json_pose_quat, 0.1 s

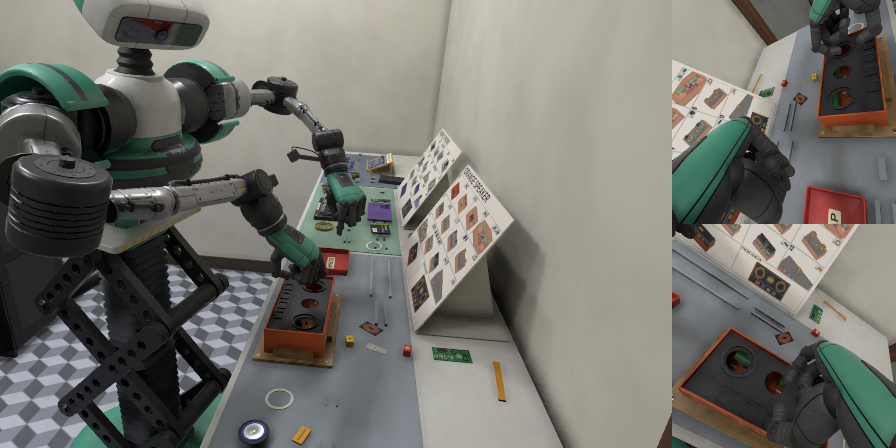R 393 -23 902, -14 9 -99, 96 25 -11, 14, tips 17 27 107, 17 67 108, 6 44 74, -10 41 65, -22 40 58. L 405 208 930, 0 0 -100, -76 65 0, 0, tips 21 -44 80, 17 -48 125, 6 -44 74, -10 -40 66, -22 -38 60. Base. Camera 704 -752 1347, -28 88 -37, 94 33 5
{"right": {"position": [0.393, -0.023, 0.902], "rotation": [0.081, -0.613, -0.786, 0.009], "gripper": 0.014, "thumb": [0.017, 0.027, 0.107], "index": [0.017, 0.067, 0.108], "middle": [0.006, 0.044, 0.074], "ring": [-0.010, 0.041, 0.065], "little": [-0.022, 0.040, 0.058]}, "left": {"position": [0.405, 0.208, 0.930], "rotation": [0.000, 0.421, -0.907, -0.002], "gripper": 0.000, "thumb": [0.021, -0.044, 0.080], "index": [0.017, -0.048, 0.125], "middle": [0.006, -0.044, 0.074], "ring": [-0.010, -0.040, 0.066], "little": [-0.022, -0.038, 0.060]}, "base": [0.000, 0.000, 0.000]}

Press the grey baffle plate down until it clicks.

{"right": {"position": [0.393, -0.023, 0.904], "rotation": [0.082, -0.613, -0.786, 0.010], "thumb": [0.018, 0.027, 0.107], "middle": [0.006, 0.043, 0.074], "ring": [-0.010, 0.041, 0.066], "little": [-0.021, 0.040, 0.059]}, "left": {"position": [0.406, 0.208, 0.930], "index": [0.017, -0.048, 0.124], "ring": [-0.010, -0.040, 0.067], "little": [-0.022, -0.039, 0.060]}}
